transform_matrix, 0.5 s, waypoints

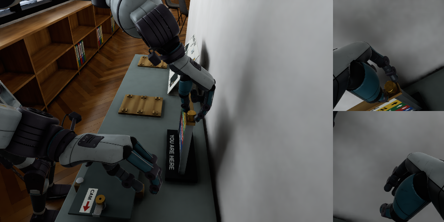R 579 -624 274, 59 -27 -76, 69 -32 65, 29, tips 21 33 153, 30 83 154, 6 83 155. L 735 -419 305, -1 0 -100, -98 19 1, 0, tips 3 -44 153, 41 -73 155, 9 -56 87. Base. Camera 554 -896 663, 17 79 -58, 98 -16 7
right matrix: 0.418 0.687 0.594 0.579 0.908 -0.317 -0.273 -0.624 0.000 0.654 -0.756 0.274; gripper: 0.029; thumb: 0.021 0.033 0.153; index: 0.030 0.083 0.154; middle: 0.006 0.083 0.155
left matrix: -0.189 -0.982 -0.009 0.735 -0.982 0.189 0.001 -0.419 0.001 0.009 -1.000 0.305; gripper: 0.000; thumb: 0.003 -0.044 0.153; index: 0.041 -0.073 0.155; middle: 0.009 -0.056 0.087
base: 0.000 0.000 0.000

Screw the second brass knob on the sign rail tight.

right matrix: 0.418 0.687 0.595 0.579 0.908 -0.316 -0.274 -0.624 0.000 0.655 -0.756 0.275; thumb: 0.022 0.033 0.153
left matrix: -0.190 -0.982 -0.009 0.735 -0.982 0.190 0.001 -0.419 0.001 0.009 -1.000 0.305; gripper: 0.013; thumb: 0.021 -0.036 0.153; index: 0.023 -0.081 0.154; middle: 0.009 -0.056 0.086
